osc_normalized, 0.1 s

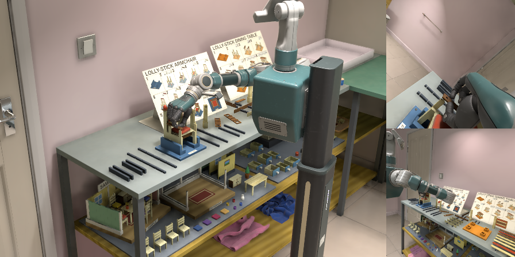R 440 83 115, 8 43 -90, -1 90 43, 2, tips 18 34 105, 18 58 108, 6 45 64, -10 42 57, -22 41 52. Base. Camera -649 1665 1037, 49 -76 -43, -84 -54 1

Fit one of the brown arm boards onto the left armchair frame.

[-0.002, -0.004, -0.005, -0.002, -0.008, 0.000, 0.99, 0.000, 0.000, 0.000, 0.000, 0.000, 0.000, 0.000, 0.000, 0.000, 0.000, 0.000, 0.000, 0.000, 0.000, 0.000, 0.000, 0.000, 0.000]
